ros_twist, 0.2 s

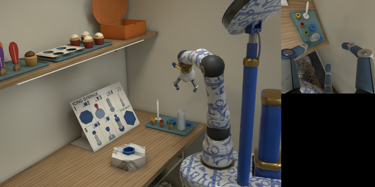R 259 -339 313, 4 -61 -79, -90 -36 23, 88, tips 0 -57 147, 43 25 147, -43 25 147. Camera -40 1457 940, 29 -89 -35, -96 -29 -4

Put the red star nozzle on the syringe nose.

twist: {linear: {x: 0.188, y: -0.089, z: -0.167}, angular: {x: 0.23, y: 0.24, z: 1.31}}
gripper: {position: 0.070}
thumb: {thumb_x: 0.000, thumb_y: 0.027, thumb_z: 0.000}
index: {index_x: -0.028, index_y: -0.016, index_z: 0.000}
middle: {middle_x: 0.028, middle_y: -0.017, middle_z: 0.000}
